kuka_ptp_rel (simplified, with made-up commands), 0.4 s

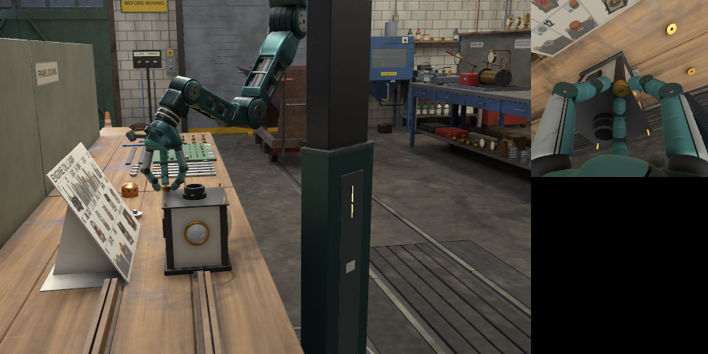R joints -97 34 81 -8 -76 -170, 25 540 189, 0 0 -100, -7 -100 0, 29, tips 0 -23 152, 20 11 152, -20 11 152. Torso joints 786. Base. Camera -1067 1308 517, 67 -70 -23, -72 -69 -1

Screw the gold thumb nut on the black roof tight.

PTP_REL {A1 -0.70, A2 0.40, A3 -0.92, A4 -3.70, A5 -0.69, A6 5.58}
GRIP(7.1)
SET_thumb({thumb_x 0.0, thumb_y 5.7, thumb_z -2.0})
SET_index({index_x -7.2, index_y -3.7, index_z -2.4})
SET_middle({middle_x 6.8, middle_y -4.3, middle_z -2.4})
